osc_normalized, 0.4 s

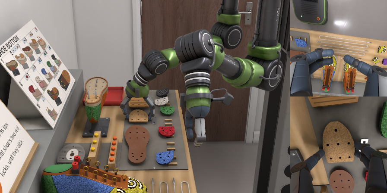R 455 -37 18, 0 0 -100, -100 1 0, 71, tips 0 -43 145, 12 45 147, -12 46 147. L 301 488 213, 0 0 -100, -3 100 0, 22, tips 0 20 130, 12 -19 131, -12 -19 131. Base. Camera 424 1307 710, 0 -91 -41, -100 1 -1

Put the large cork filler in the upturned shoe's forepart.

[0.013, -0.016, 0.307, 0.000, 0.000, 0.000, 0.11, 0.000, 0.010, -0.003, 0.000, -0.022, -0.003, 0.000, -0.017, -0.003, 0.000, 0.000, 0.000, 0.000, 0.000, 0.000, 0.65, 0.000, 0.000, 0.000, 0.000, 0.000, 0.000, 0.000, 0.000, 0.000, 0.000, 0.000, 0.000]
